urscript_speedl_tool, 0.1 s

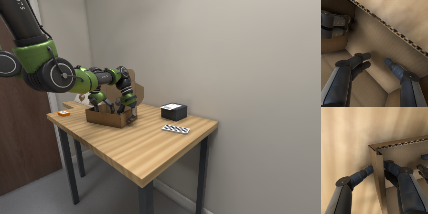R -182 295 778, -18 98 9, -88 -20 43, 6, tips 0 -9 141, 12 13 145, -12 14 145. L -297 288 850, 49 87 4, -87 49 -7, 30, tips 0 32 148, 12 -16 147, -12 -16 147. Base. Camera 325, 0 28 96, 100 0 0

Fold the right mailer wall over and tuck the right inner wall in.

speedl(in_tool([0.000, 0.000, 0.000, 0.00, 0.00, 0.00]), a=5) # right
rq_move(255) # right
set_thumb([0.000, -0.016, 0.009]) # right
set_index([0.000, 0.000, 0.010]) # right
set_middle([0.000, 0.000, 0.000]) # right
speedl(in_tool([-0.006, -0.076, -0.112, 0.36, 0.17, 0.20]), a=5) # left
rq_move(228) # left
set_thumb([0.000, -0.011, -0.018]) # left
set_index([0.000, 0.000, 0.000]) # left
set_middle([0.000, 0.000, 0.000]) # left
set_base([0.000, 0.000, 0.00])
